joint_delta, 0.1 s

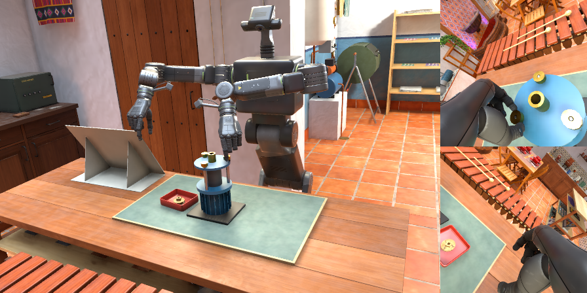R joints 106 62 -101 99 79 -59 33, 533 -310 1115, 0 0 -100, 99 15 0, 40, tips 15 9 125, 15 84 126, 6 43 74, -10 40 66, -22 39 59. L joints 99 16 -100 90 62 -91 105, 537 46 1069, 0 -1 -100, -87 -49 0, 11, tips 15 -29 124, 15 -67 126, 6 -43 73, -10 -40 65, -21 -39 58. Torso joints 375. Base. Camera 1573 611 1519, -82 -47 -33, -47 88 -7

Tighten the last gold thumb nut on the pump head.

R500499500502498500503499t500500500i500500500m500500500r500500499l500501500 L499457497445528431590499t500500499i500503500m500499502r500500501l500500501 B500500500
